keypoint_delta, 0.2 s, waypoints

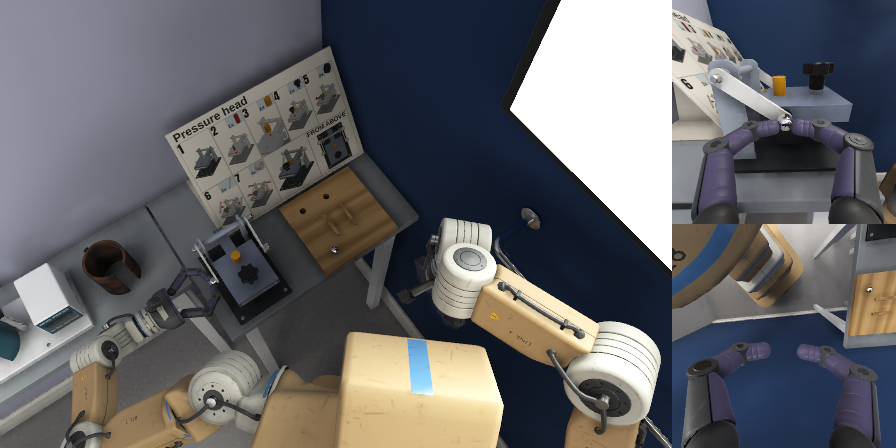R 170 950 282, -1 100 -4, -45 3 89, 28, tips 0 -23 130, 0 22 131. L -271 1178 395, 82 0 58, 58 0 -82, 11, tips 0 15 130, 0 -12 131. Base. Camera 2080, 0 91 41, 100 0 0

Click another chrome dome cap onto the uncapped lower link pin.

R502499500499501496495501503t500501500i500500500 L496500496503500496497500504t500504500i500497500 B500500500
